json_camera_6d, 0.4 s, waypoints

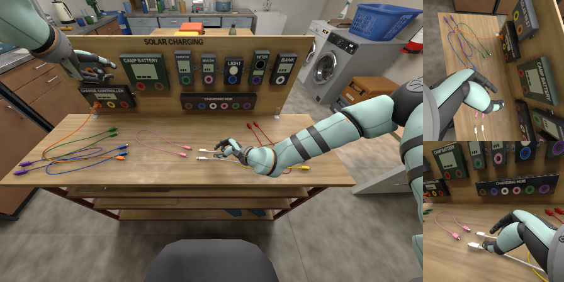R 18 41 539, -79 35 50, 7 -76 64, 11, tips 13 23 104, 12 56 105, 5 37 62. L -276 -191 386, 54 -25 81, 64 -50 -58, 11, tips 12 -23 104, 13 -56 105, 6 -37 62. Base. Head 0 42. Camera 503, 0 -64 -76
{"right": {"position": [0.018, 0.041, 0.539], "rotation": [-0.611, -0.541, -0.578, 0.067, -0.762, 0.644], "gripper": 0.011, "thumb": [0.013, 0.023, 0.104], "index": [0.012, 0.056, 0.105], "middle": [0.005, 0.037, 0.062]}, "left": {"position": [-0.276, -0.191, 0.386], "rotation": [-0.550, -0.829, 0.107, 0.640, -0.500, -0.583], "gripper": 0.011, "thumb": [0.012, -0.023, 0.104], "index": [0.013, -0.056, 0.105], "middle": [0.006, -0.037, 0.062]}, "base": [0.000, 0.000, 0.000], "head": [0.001, 0.741]}

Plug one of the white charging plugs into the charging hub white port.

{"right": {"position": [-0.032, 0.074, 0.581], "rotation": [-0.614, -0.524, -0.591, 0.025, -0.761, 0.648], "gripper": 0.011, "thumb": [0.013, 0.023, 0.104], "index": [0.012, 0.056, 0.105], "middle": [0.005, 0.037, 0.063]}, "left": {"position": [-0.276, -0.191, 0.386], "rotation": [-0.550, -0.829, 0.107, 0.641, -0.500, -0.582], "gripper": 0.011, "thumb": [0.012, -0.023, 0.104], "index": [0.013, -0.056, 0.105], "middle": [0.006, -0.037, 0.062]}, "base": [0.000, 0.000, 0.000], "head": [0.000, 0.741]}
